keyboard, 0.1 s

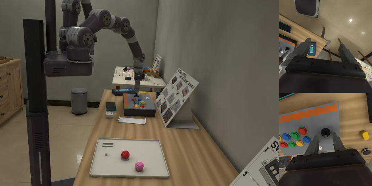R 12 416 1496, 0 100 0, -8 0 100, 46. L -354 211 1698, 0 100 0, -41 0 91, 94. Base. Camera 1380, 2 28 96, 100 -7 0

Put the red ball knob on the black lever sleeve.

R> a1 r8 s11 x3
